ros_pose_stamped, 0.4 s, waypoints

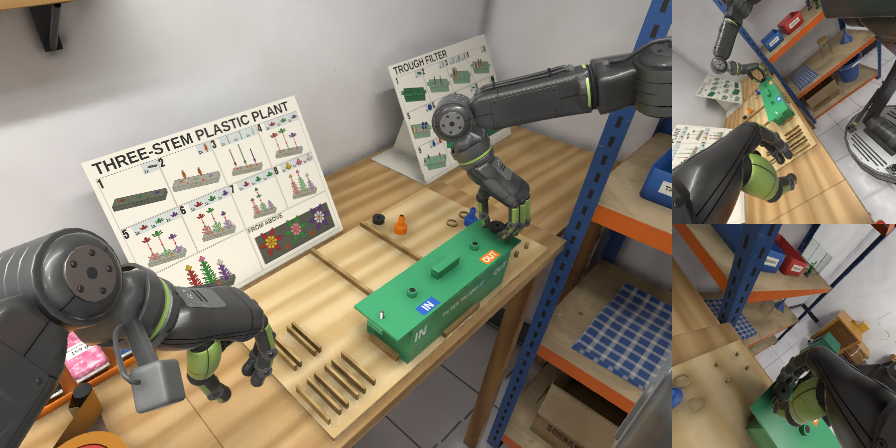R 411 -373 112, 0 -1 -100, -93 -38 1, 20, tips 15 30 124, 21 64 126, 4 65 126, -13 60 121, -28 62 109. L 388 183 201, -1 0 -100, -1 100 0, 20, tips 15 -30 124, 24 -64 126, 6 -65 126, -10 -40 66, -21 -39 60. Base. Camera 110 300 614, 59 -54 -60, -67 -74 0
right_pose: {position: {x: 0.4109, y: -0.3726, z: 0.1123}, orientation: {x: 0.830, y: -0.557, z: 0.002, w: 0.005}}
right_gripper: {position: 0.0199}
right_thumb: {thumb_x: 0.0151, thumb_y: 0.0297, thumb_z: 0.1242}
right_index: {index_x: 0.0212, index_y: 0.0641, index_z: 0.1256}
right_middle: {middle_x: 0.0042, middle_y: 0.0650, middle_z: 0.1256}
right_ring: {ring_x: -0.0125, ring_y: 0.0598, ring_z: 0.1214}
right_little: {little_x: -0.0278, little_y: 0.0617, little_z: 0.1094}
left_pose: {position: {x: 0.3883, y: 0.1832, z: 0.2014}, orientation: {x: 0.003, y: -1.000, z: 0.001, w: 0.003}}
left_gripper: {position: 0.0197}
left_thumb: {thumb_x: 0.0146, thumb_y: -0.0296, thumb_z: 0.1243}
left_index: {index_x: 0.0236, index_y: -0.0639, index_z: 0.1255}
left_middle: {middle_x: 0.0062, middle_y: -0.0646, middle_z: 0.1258}
left_ring: {ring_x: -0.0097, ring_y: -0.0403, ring_z: 0.0660}
left_little: {little_x: -0.0210, little_y: -0.0386, little_z: 0.0595}
base: {forward: 0.0000, left: 0.0000, turn_left: 0.000}

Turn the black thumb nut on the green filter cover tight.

right_pose: {position: {x: 0.4080, y: -0.3737, z: 0.1116}, orientation: {x: 0.504, y: -0.863, z: 0.002, w: 0.002}}
right_gripper: {position: 0.0049}
right_thumb: {thumb_x: 0.0162, thumb_y: 0.0442, thumb_z: 0.1204}
right_index: {index_x: 0.0209, index_y: 0.0559, index_z: 0.1235}
right_middle: {middle_x: 0.0042, middle_y: 0.0593, middle_z: 0.1236}
right_ring: {ring_x: -0.0125, ring_y: 0.0575, ring_z: 0.1214}
right_little: {little_x: -0.0278, little_y: 0.0595, little_z: 0.1094}
left_pose: {position: {x: 0.3887, y: 0.1832, z: 0.2013}, orientation: {x: 0.003, y: -1.000, z: 0.001, w: 0.003}}
left_gripper: {position: 0.0195}
left_thumb: {thumb_x: 0.0147, thumb_y: -0.0295, thumb_z: 0.1243}
left_index: {index_x: 0.0236, index_y: -0.0631, index_z: 0.1256}
left_middle: {middle_x: 0.0061, middle_y: -0.0647, middle_z: 0.1257}
left_ring: {ring_x: -0.0098, ring_y: -0.0404, ring_z: 0.0659}
left_little: {little_x: -0.0207, little_y: -0.0386, little_z: 0.0595}
base: {forward: 0.0002, left: 0.0002, turn_left: 0.000}
